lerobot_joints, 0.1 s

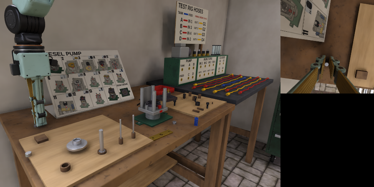R joints -20 47 89 0 44 108, 841 295 18, 0 0 -100, -100 -3 0, 14. Torso joints 50. Camera 141 435 283, 71 -65 -26, -68 -74 1
{"j1.pos": -19.9, "j2.pos": 46.6, "j3.pos": 89.2, "j4.pos": 0.2, "j5.pos": 44.2, "j6.pos": 108.1, "grip.pos": 8, "t1.pos": 49.9}

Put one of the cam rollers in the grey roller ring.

{"j1.pos": -19.9, "j2.pos": 45.7, "j3.pos": 89.1, "j4.pos": 0.2, "j5.pos": 45.2, "j6.pos": 108.1, "grip.pos": 8, "t1.pos": 50.0}
